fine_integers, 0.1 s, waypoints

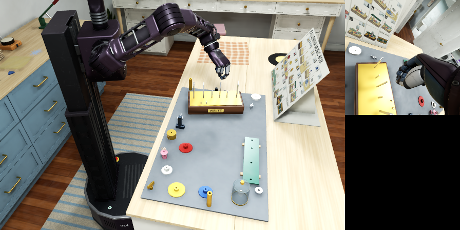R 548 -122 1066, 0 0 -100, 62 -78 0, 5, tips 13 31 104, 20 47 105, 5 48 105, -9 36 47, -18 35 43. Base. Camera 302 -1131 1704, 2 77 -64, 100 -6 -5
54818,-12230,106618,29641,10302,-42,457,1281,3052,10417,2047,4715,10506,456,4823,10494,-892,3606,4688,-1843,3540,4293,0,0,0

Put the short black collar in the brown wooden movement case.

54931,-10434,104218,29580,10544,-14,0,1478,4449,9928,1852,3934,10210,528,4295,10289,-910,3627,4654,-1792,3446,4362,-17,0,6
